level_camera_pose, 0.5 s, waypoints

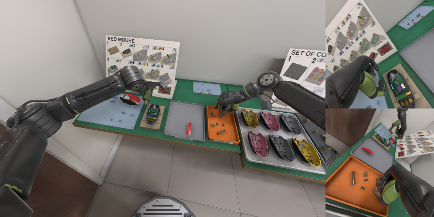R 283 480 397, 0 100 0, -96 0 27, 0, tips 21 44 80, 17 48 124, 6 44 74, -10 40 66, -22 39 60. L -67 446 459, 0 100 0, -19 0 -98, 17, tips 17 -24 106, 17 -70 108, 6 -43 74, -10 -40 64, -22 -39 59. Base. Head 0 48. Camera 522, 0 74 67, 100 0 0
R571620349500600500404500527000t500500500i500500500m500500500r500500500l500500500 L483612365500600500481500402017t500500500i500500500m500500500r500500500l500500500 B500500500 E500500

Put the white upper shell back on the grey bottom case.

Rt501500500i499500500 L483612365500600501481501402096t500536517i505465516m500440551 B500501500 E499500
